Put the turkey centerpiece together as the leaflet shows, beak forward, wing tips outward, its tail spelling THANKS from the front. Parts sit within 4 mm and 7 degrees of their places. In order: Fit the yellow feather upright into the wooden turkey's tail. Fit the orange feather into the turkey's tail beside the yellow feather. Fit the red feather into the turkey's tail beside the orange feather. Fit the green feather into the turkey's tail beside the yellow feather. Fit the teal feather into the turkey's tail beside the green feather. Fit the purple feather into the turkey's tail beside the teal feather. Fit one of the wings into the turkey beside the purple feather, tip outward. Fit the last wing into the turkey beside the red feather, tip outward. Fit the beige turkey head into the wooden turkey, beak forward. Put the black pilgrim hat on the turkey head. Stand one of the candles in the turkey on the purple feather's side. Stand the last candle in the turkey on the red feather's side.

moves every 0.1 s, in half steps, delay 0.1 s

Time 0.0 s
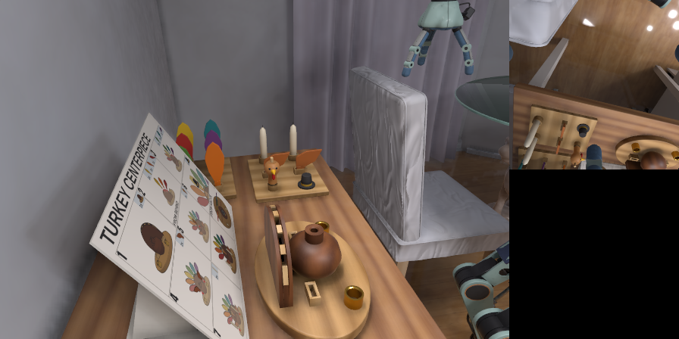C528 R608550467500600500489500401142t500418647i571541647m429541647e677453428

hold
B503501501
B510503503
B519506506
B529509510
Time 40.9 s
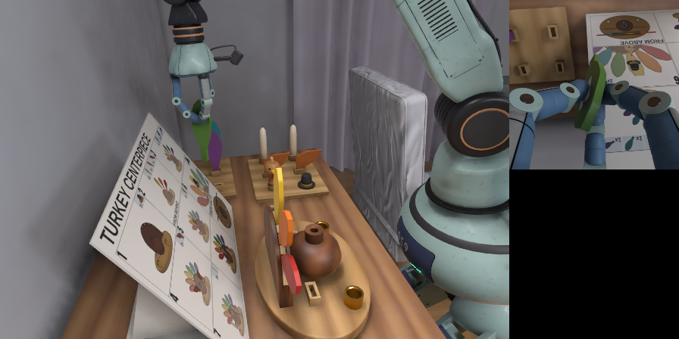C528 R468559422501600495455496411003t500487646i506505644m494505644e549481407

R545476445493536495500
R544480444495536494500i494489495
R543482442495536494500
R544488441495536494500
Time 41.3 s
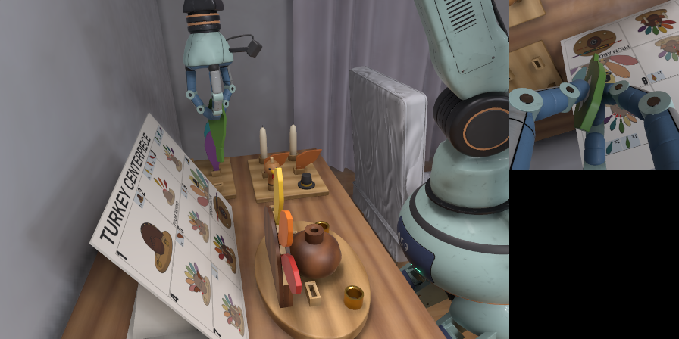C528 R478554409503600490432495427003t500487646i506504644m494505644e559475403

R546492440495536494500i495490494m505490495
R544494438495536494500
R543498439496536493500
R543504439495536491500
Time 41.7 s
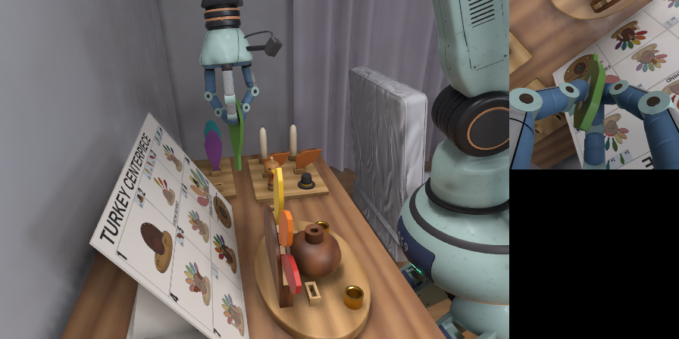C528 R488552396503599486415496448003t500487646i506504644m493504644e569471400

R542506438495536491500
R542510438496536493500t500515492i496489495m504491495
R542512438496536493500
R533512443495530494500
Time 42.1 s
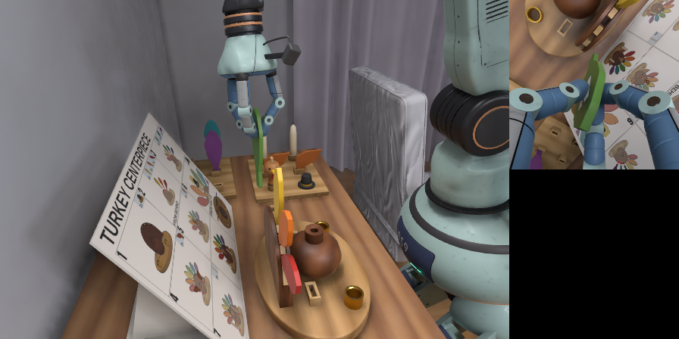C528 R497554382504598483404500473003t500487646i506504644m493504644e577469399

R525510452495524494500m503490496
R512506474
R503502492499504498500
hold
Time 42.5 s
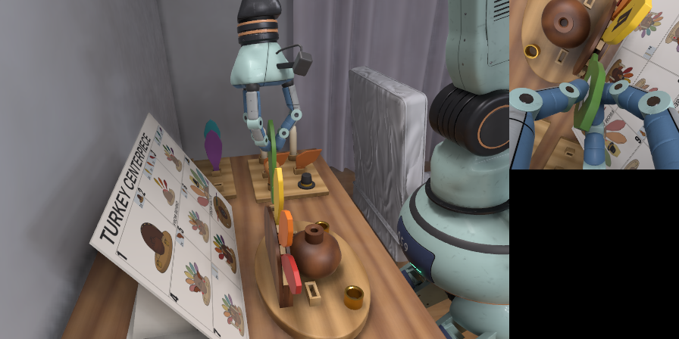C528 R502555374505598480401502487004t500487646i506504644m493504644e581468399

Ri497489496m503490496
hold
R497504500499500498500
R493508498499500496500
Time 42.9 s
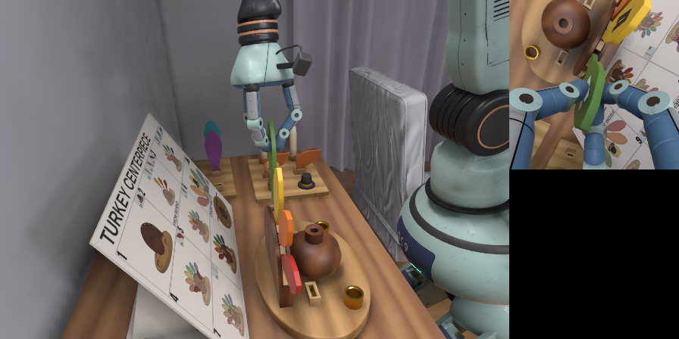C528 R502556374505598480401503488004t500487646i507504644m493504644e581468399

R495510497499500496500
R497510497
R500510497
R500510497
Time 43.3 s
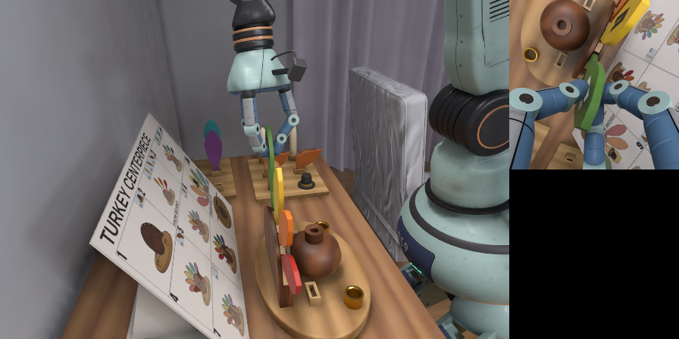C528 R501558373507598479401505488004t500487646i507504644m493504644e578469399

R500512497
R499512498
R502510499
R502510499
